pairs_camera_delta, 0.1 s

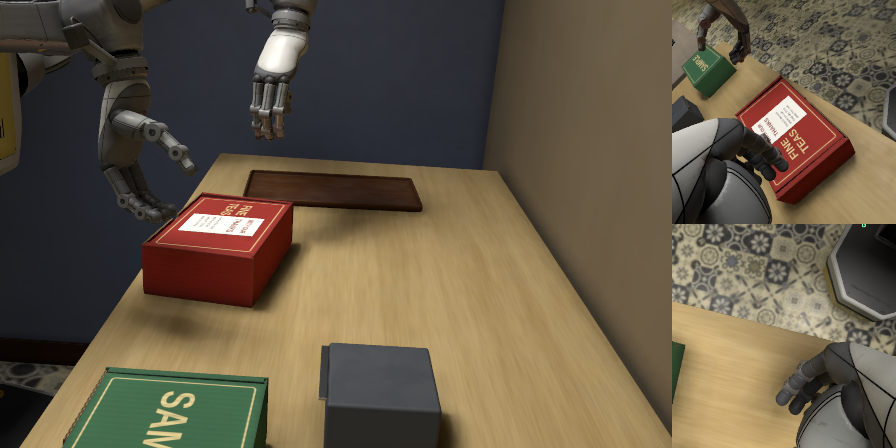R -201 -42 883, 73 66 -18, -55 72 42, 58, tips 13 14 134, 25 88 135, 6 88 135, -11 89 131. L -106 -181 1248, 1 83 56, 26 -54 80, 86, tips 10 0 134, 25 -102 135, 6 -102 135, -12 -102 131. Base. Camera 473, 6 -94 -35

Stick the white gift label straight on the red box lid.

R: position x=+0 y=+0 z=+0 thumb thumb_x=+0 thumb_y=+0 thumb_z=+0 middle middle_x=+0 middle_y=+0 middle_z=+0 | L: position x=-35 y=+31 z=-34 rotation rx=-0.1 ry=-1.8 rz=-1.3 grip=-1 thumb thumb_x=+0 thumb_y=-1 thumb_z=+0 index index_x=+0 index_y=+1 index_z=+0 middle middle_x=+0 middle_y=+1 middle_z=+0 ring ring_x=+0 ring_y=+0 ring_z=+0 | base forward=+0 left=+0 turn_left=+0.0
